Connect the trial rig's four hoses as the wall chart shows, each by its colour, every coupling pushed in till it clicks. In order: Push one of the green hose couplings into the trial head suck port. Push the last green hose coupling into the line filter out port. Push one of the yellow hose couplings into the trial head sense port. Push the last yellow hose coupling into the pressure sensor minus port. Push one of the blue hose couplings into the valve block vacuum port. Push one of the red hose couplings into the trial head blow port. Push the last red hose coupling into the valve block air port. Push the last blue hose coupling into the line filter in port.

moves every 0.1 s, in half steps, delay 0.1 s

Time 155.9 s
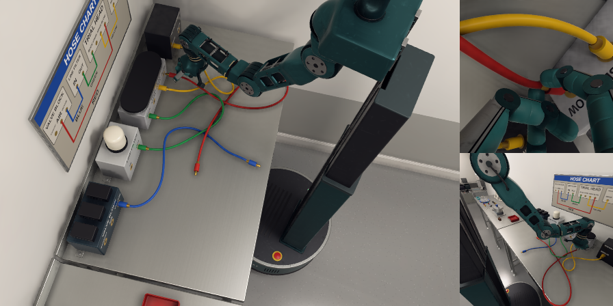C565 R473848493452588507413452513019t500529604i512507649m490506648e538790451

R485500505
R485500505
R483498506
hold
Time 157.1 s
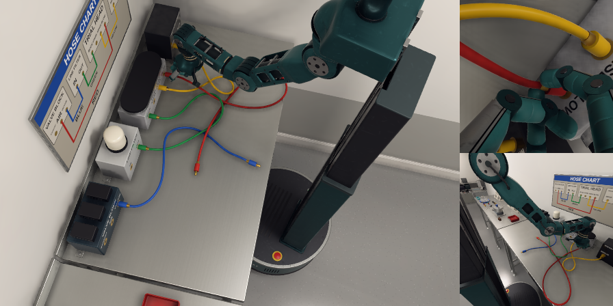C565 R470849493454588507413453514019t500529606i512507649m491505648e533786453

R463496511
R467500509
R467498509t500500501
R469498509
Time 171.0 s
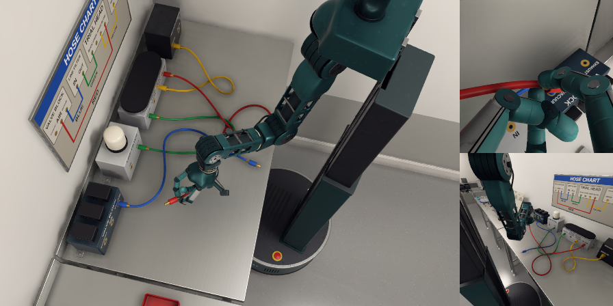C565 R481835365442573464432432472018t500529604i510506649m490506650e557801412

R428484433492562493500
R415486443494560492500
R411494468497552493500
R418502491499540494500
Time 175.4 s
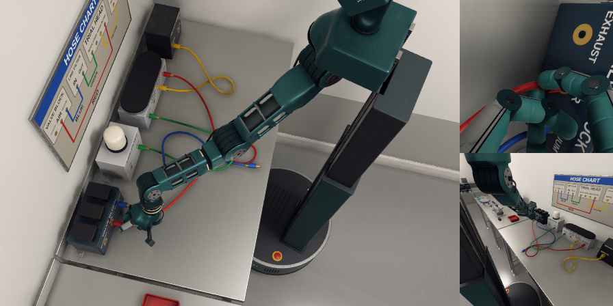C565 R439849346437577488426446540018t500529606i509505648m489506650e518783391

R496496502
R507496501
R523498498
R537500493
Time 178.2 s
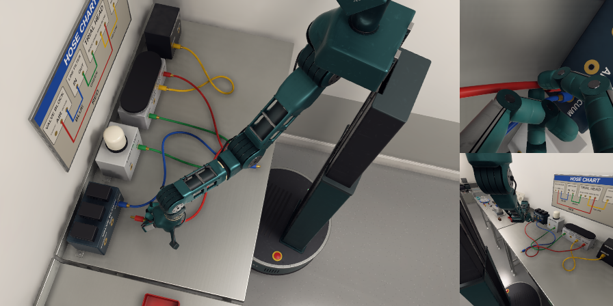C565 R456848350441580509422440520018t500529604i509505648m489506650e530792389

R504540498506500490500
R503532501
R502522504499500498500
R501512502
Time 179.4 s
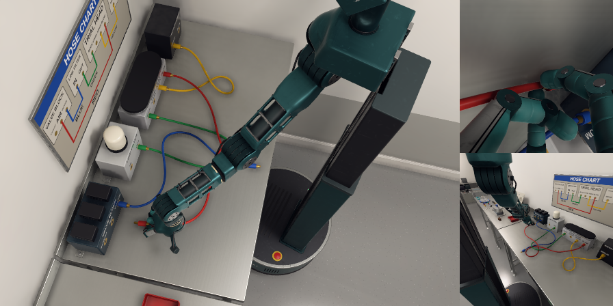C565 R457857350446583512418445517023t500529605i513508647m486508648e526787385

Ri507504503m494504502
Ri503502504m498501503
Rt500500501i498499503m501500503
Rt500500502i498499503m502499502
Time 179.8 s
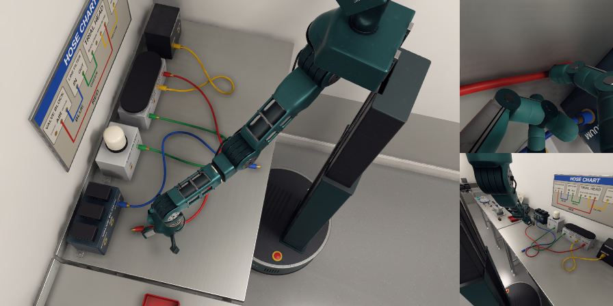C565 R457857350446583512418445517035t500529604i521512650m479512651e526787385

Ri496498502
Ri496497502
Ri497498502
Ri500500501
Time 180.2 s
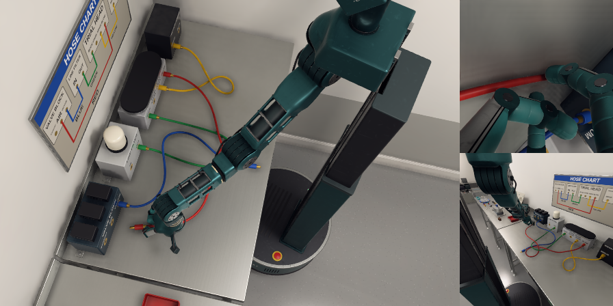C565 R457857350446583512418445517030t500529606i517510652m481511652e526787385

Ri502501499
Ri503502499
hold
R498498501
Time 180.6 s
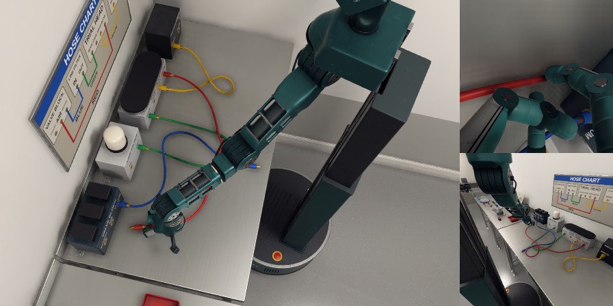C565 R457857350446583512418445517031t500529606i518510652m481511652e526787385

hold
hold
hold
R502496499
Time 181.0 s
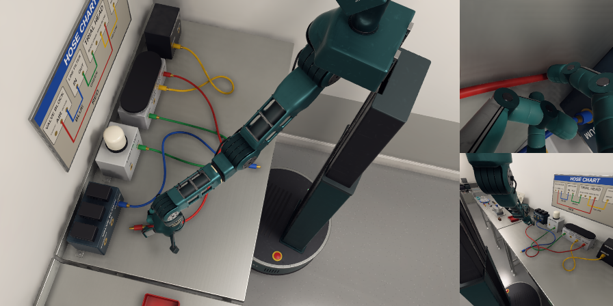C565 R457857350446583512418445517032t500529606i519511652m481511652e526787385

R502480499
R504462498500498500500
R509456491500488504500
R517464485501478506500
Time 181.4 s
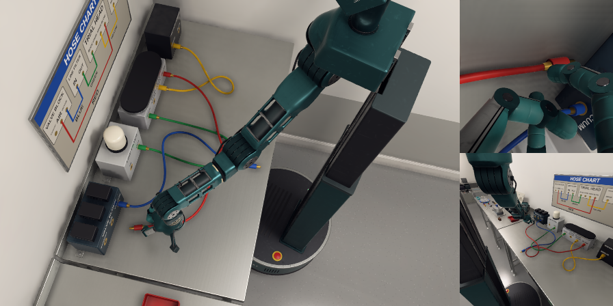C565 R457852349446583511418445516032t500529606i519511652m481511652e526788385

R523478482502472508500
R523486482500470509500
R521492483500472509500
R517496485501476506500
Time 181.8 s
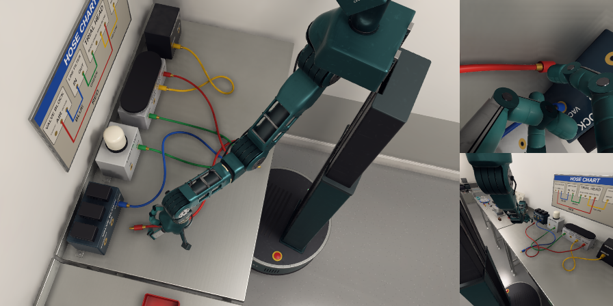C565 R462847345440580499420440500032t500529606i519511652m481511652e532793387

R514502487500482504500
R509506491500488504500
R505506496
R501502497501498502500
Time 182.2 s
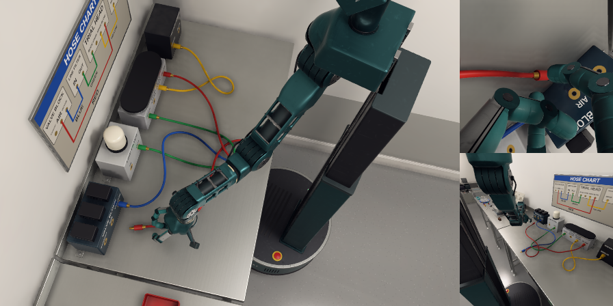C565 R464848343438578492423437491032t500529606i519511652m481511652e536796389

R500500500500498500500
hold
hold
hold
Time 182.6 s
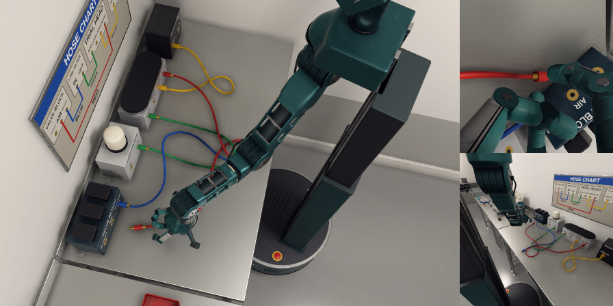C565 R464848343437578492423437490032t500529606i519511652m481511652e537796389

hold
B504500500
B516500500
B528500500
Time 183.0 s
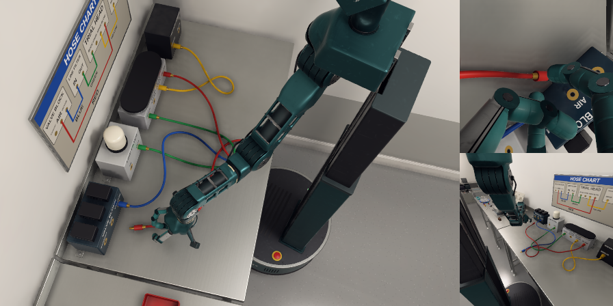C565 R464848343437577492423437490032t500529606i519511652m481511652e536796389

B532500500
B522500500
hold
hold
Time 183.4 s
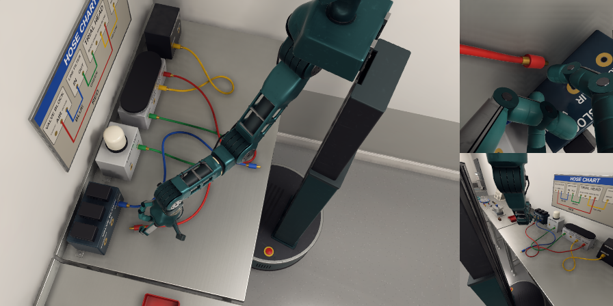C565 R452849349438578491423438490032t500529606i519511652m481511652e527796394

hold
hold
hold
hold
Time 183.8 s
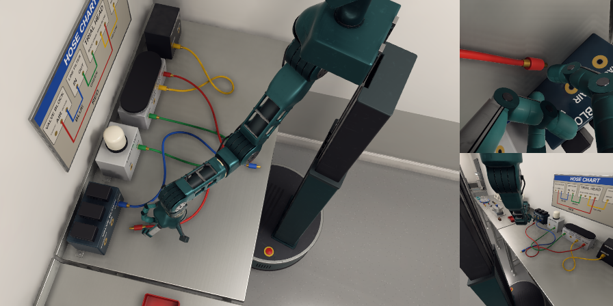C565 R456847347437577492423437490032t500529606i519511652m481511652e527796394

hold
hold
hold
hold
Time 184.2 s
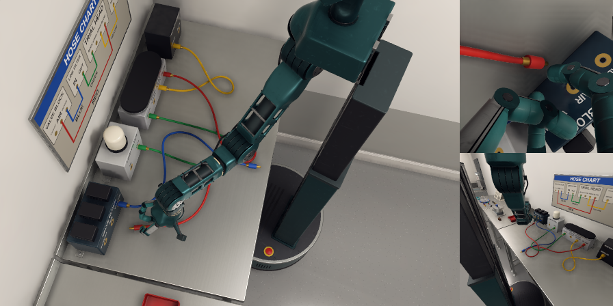C565 R454848348438578492423437490032t500529606i519511652m481511652e527796394

hold
hold
hold
hold
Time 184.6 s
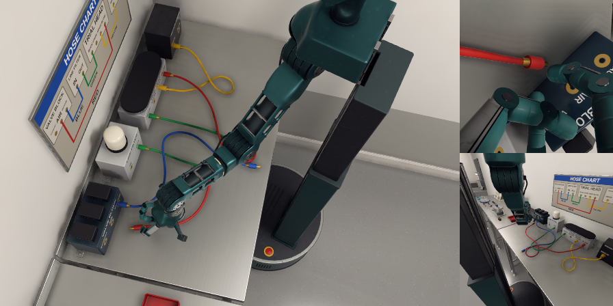C565 R454848348438578492423437490032t500529606i519511652m481511652e527796394

hold
hold
hold
hold
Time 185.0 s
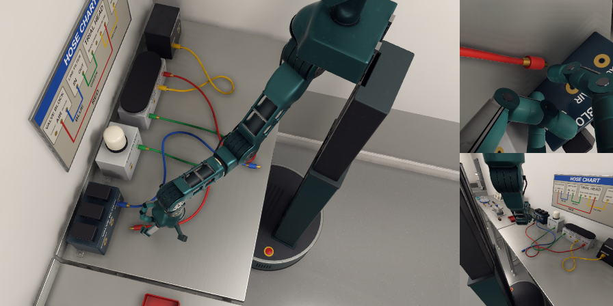C565 R455848348437578492423437490032t500529606i519511652m481511652e527796394

R496514502
R495526503500502500500
R495536503501502497500
R496538502
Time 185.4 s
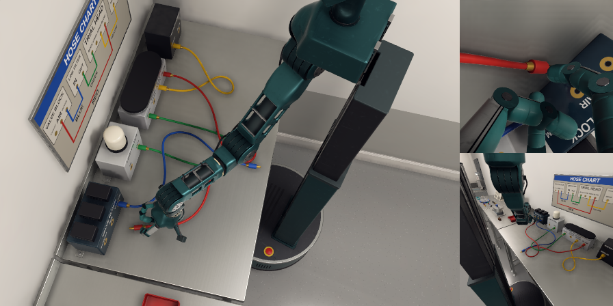C565 R454851348438578492423437491032t500529606i519511652m481511652e526796394

R498534501
R499528503
R501518502
R500512500
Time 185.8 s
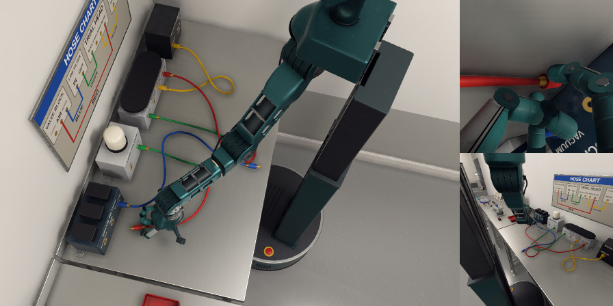C565 R453858349438578493422438490032t500529606i519511652m481511652e525795394

R502506499
hold
R500500500500502500500
hold
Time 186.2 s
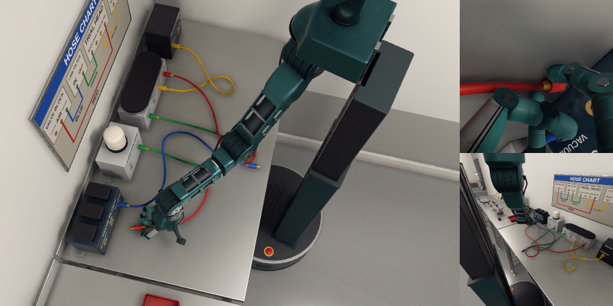C565 R453859349438578493422438491032t500529606i519511652m481511652e525795394

Ri499500501m500500501
Ri491495500m509495501
Ri497498499m518490490
R501502502i486492496m518490490
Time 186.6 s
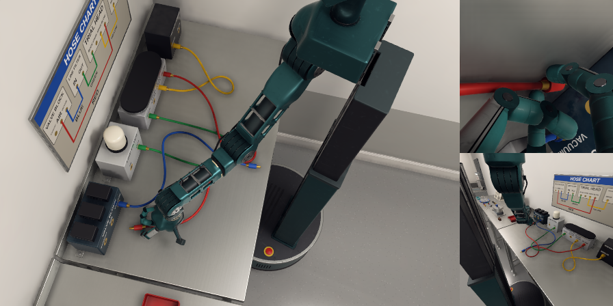C565 R453859348438578493422438491028t500529606i516509653m484510653e525795393

Ri482490489m514492494
Rm516491488
hold
hold
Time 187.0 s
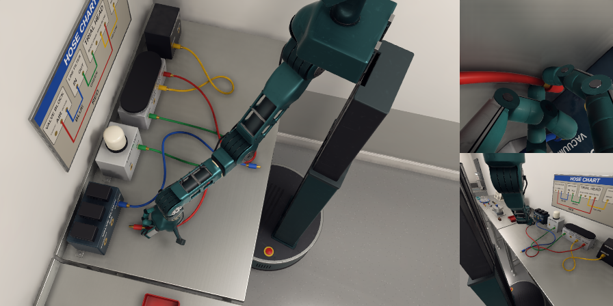C565 R453859348438578493422438491019t500529606i514508652m493504648e525795394

hold
hold
Rt500500498
hold
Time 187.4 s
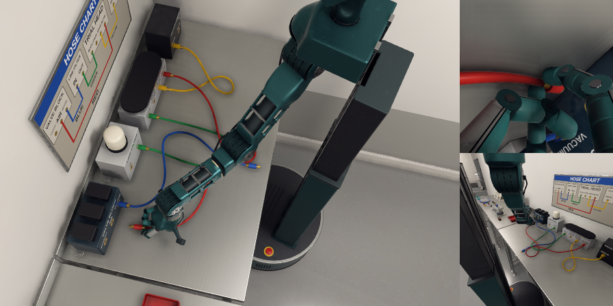C565 R453859348438578493422438491019t500529606i514508652m493504648e525795394

hold
Ri508505500m492505499
Rt500500501i508505499
Ri508505498m492505499
Rt500500502i507504500m489506502
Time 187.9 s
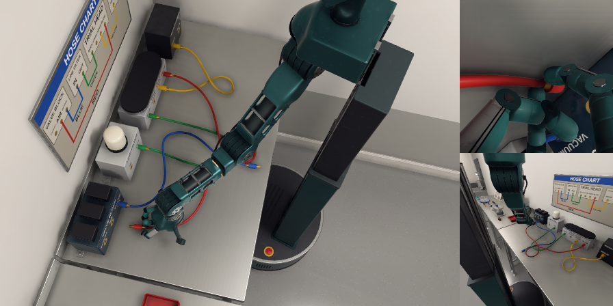C565 R453859349438578493422438491024t500529605i517510651m489506646e525795394

Ri501500501m493504504
Ri498499502m496502505
Ri496498502m500500504
hold
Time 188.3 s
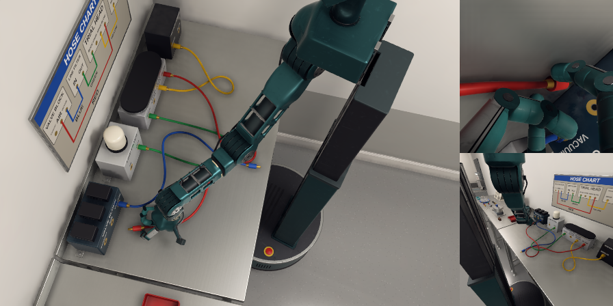C565 R453859349438578493422438491035t500529606i522513651m480512650e525795394

Rm501499501
Ri497499500
Ri497498499
Ri496498499
Ri496498499
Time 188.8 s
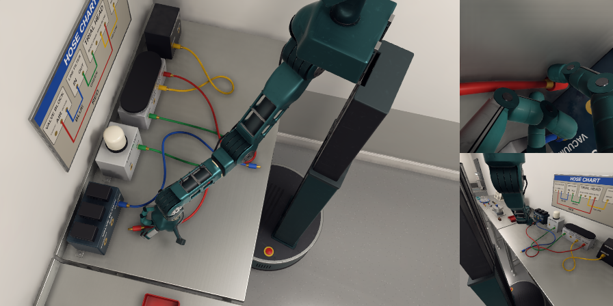C565 R453859349438578493422438491032t500529607i519511653m481511652e525795394

hold
R501492502i498499499
R501476502i500500499
R500460500i502501500
R499450498
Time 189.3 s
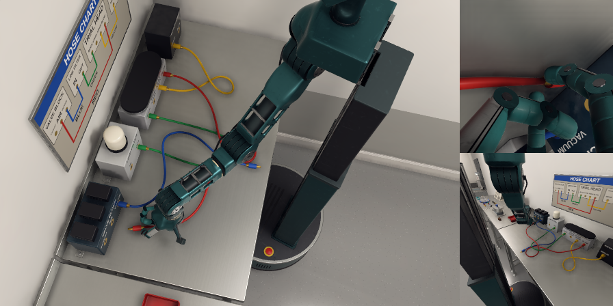C565 R453857349438578493422438491030t500529606i516509652m481511652e525796394

R500456500i502501501
R500470500
R502486499500498500500
hold
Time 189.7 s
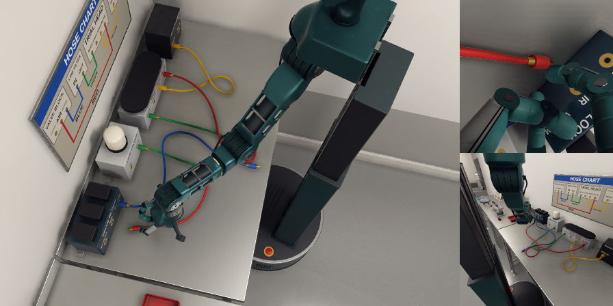C565 R454849349438578493422438491031t500529606i518511652m481511652e526796394

hold
hold
hold
R496512500
R492526497501500502500
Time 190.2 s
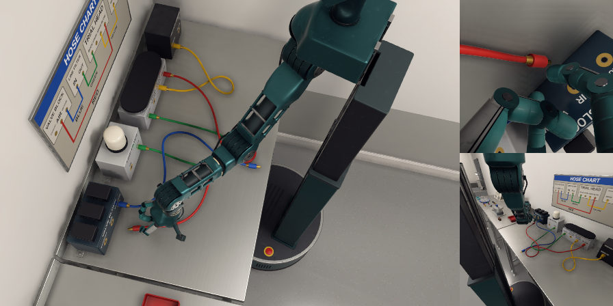C565 R454848349438578492422438490032t500529607i518511652m481511652e526796394

R492536497
R496538497
R500534500
R500526500
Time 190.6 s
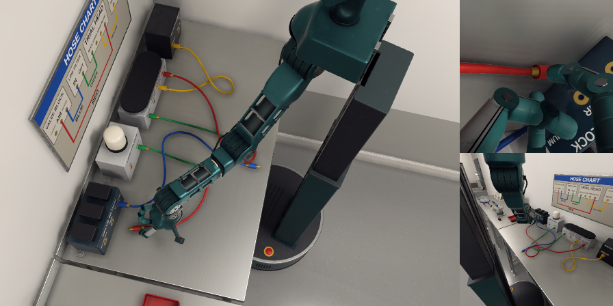C565 R452855348438578493423437490032t500529606i518511652m481511652e525795393

R500518500
R500512500
hold
hold
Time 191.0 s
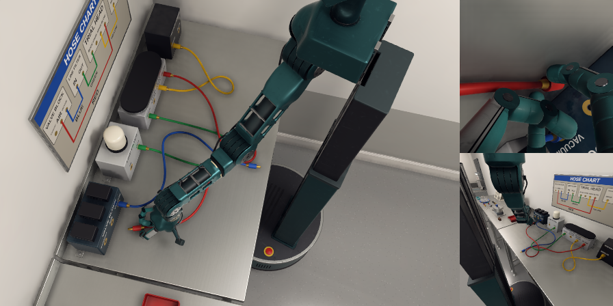C565 R452859348438578493423437490032t500529607i518511652m481511652e524794393

hold
Rm512493497
Ri492495500m518490490
Ri482490490m512493493
Ri482490490m510494497
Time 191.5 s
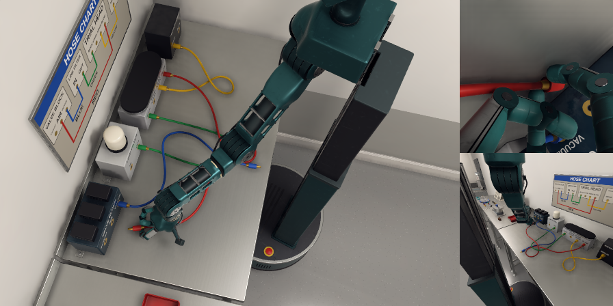C565 R452859348438578493423437490025t500529606i518510653m489506650e524794393

Ri482490489m516491487
Ri483490489m516491487
hold
Rt500500498
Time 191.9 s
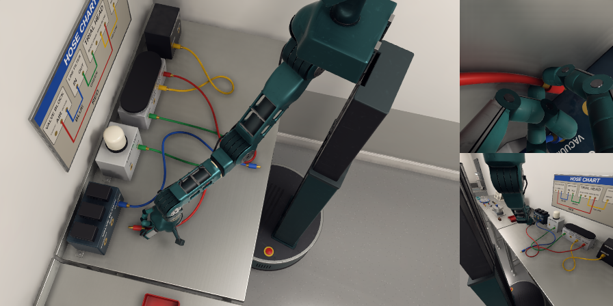C565 R452859348438578492423437490019t500529607i514508651m493504647e525795393

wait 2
Rm515492488
hold
Rt500500501i501501499m497502500
Ri509505499m492505499
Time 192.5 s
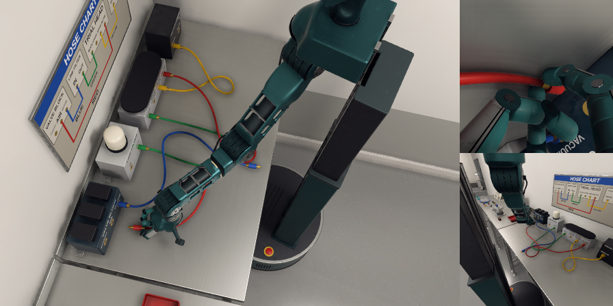C565 R452859348438578492423437490019t500529605i514508651m493504647e524795393

Rt500500502i508505498m492505499
Ri509505499m492505498
Ri502501502m491505504
Rt500500498i498499503m495503505
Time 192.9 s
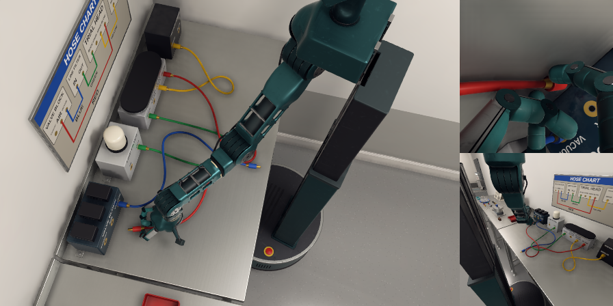C565 R452859348438578493423437490031t500529607i522512649m485508645e525795393

Ri496498503m500500504
Rm501499503
Rm501499502
Ri499499500m500500502
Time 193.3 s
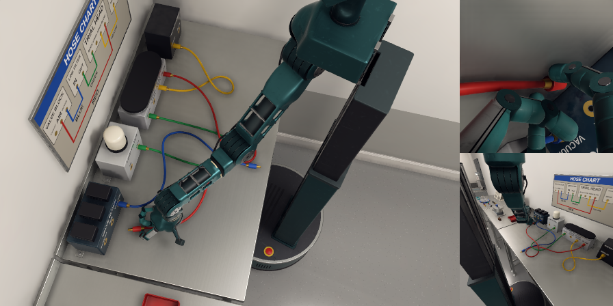C565 R452859348438578493423437490032t500529605i520511653m481511651e524794393

Rt500500501i499499500
Rt500500502
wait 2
R497500499
R497498499i499499499
R497498499
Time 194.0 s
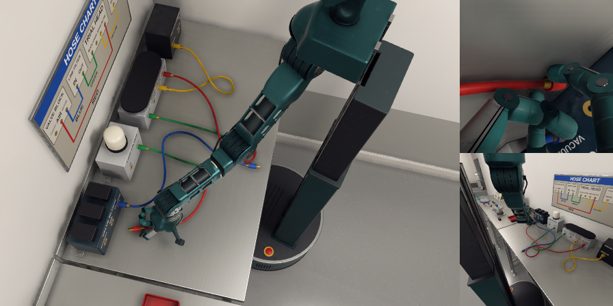C565 R452859348438578493423437490032t500529606i519511653m481511652e524794393

hold
Ri501500500
hold
Ri491495501m509495501
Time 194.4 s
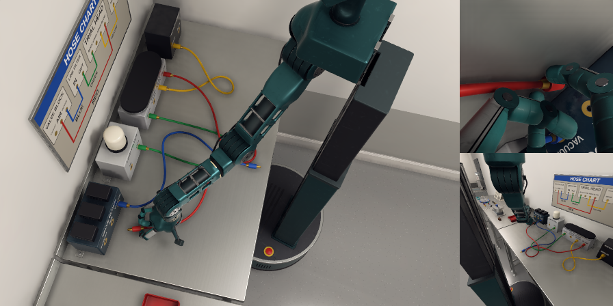C565 R452859348438578493423437490031t500529607i518510652m481511652e524794393

Ri482490490m518490490
Ri482490490m518490490
Ri483490489m517490489
Ri483490488m517490488
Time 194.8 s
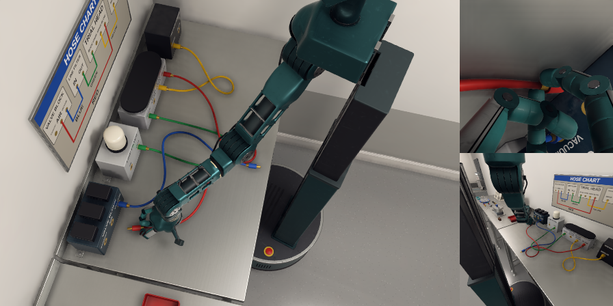C565 R452859348438578493423437490020t500529606i511506650m489507650e524794393

hold
Rt500500499
Rt500500498
hold
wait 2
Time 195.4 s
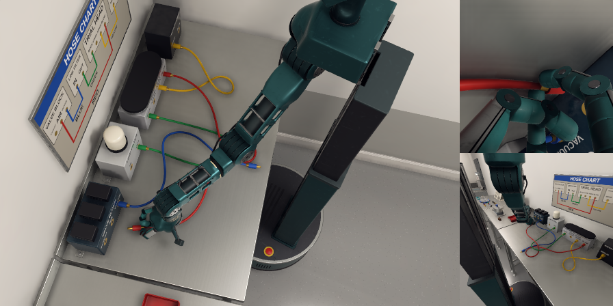C565 R452859348438578493423437490019t500529605i511506650m489506650e524794393

R500472500498500501500
R500448500494504501500
R501442502484520503500
R503452505473534504500
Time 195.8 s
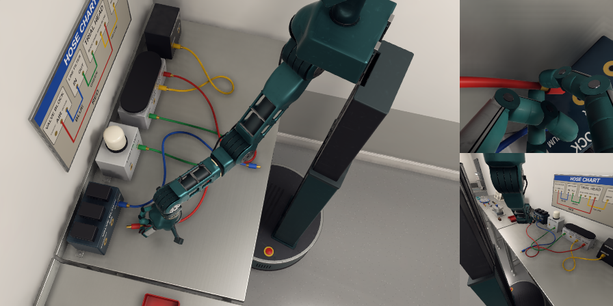C565 R452852348437577492423437494019t500529605i511506650m489506650e525795394

R502462508470538506500
R501470511470534508500
R500480513479526508500
R498488514486518507500
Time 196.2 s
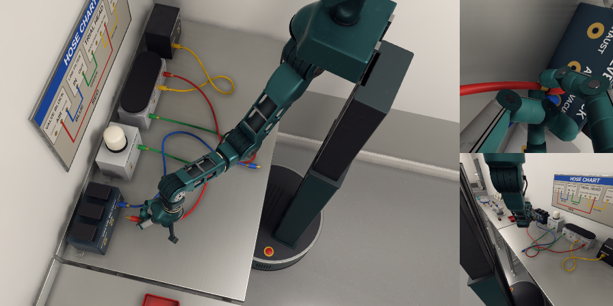C565 R452844349432573493428436526019t500529605i511506650m489506650e529800398

R497496508493510503500
R499500503
R500500500
hold
R499500498
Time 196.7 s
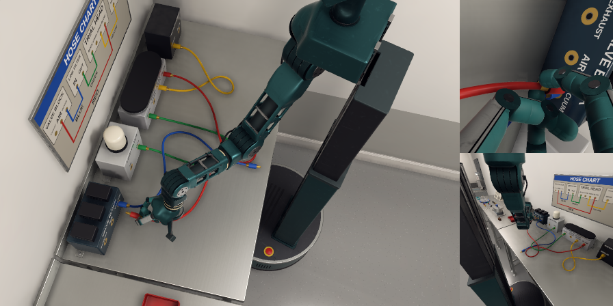C565 R451843351430571494431436534019t500529605i511506650m489506650e531801401

R494506492497500495500
R486512485497498488500
R477516480496496482500
R472516478496494478500
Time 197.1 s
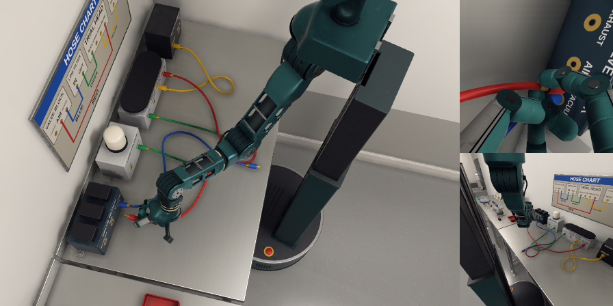C565 R450845349434575492428440534019t500529605i511506650m489506650e528800399

R469514482494494478500
R470510488496496482500
R474506497497498490500
R479502501
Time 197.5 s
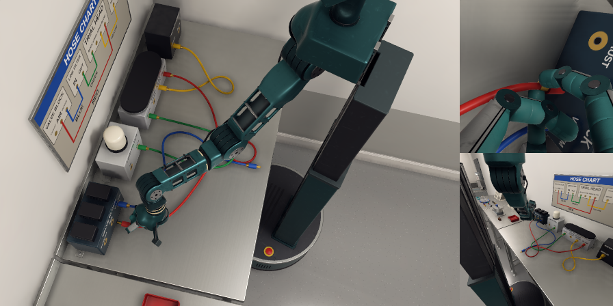C565 R444848345446583488419452533019t500529605i511506649m489506650e517791395

R482500504
R484498503
R484498503
R484500503
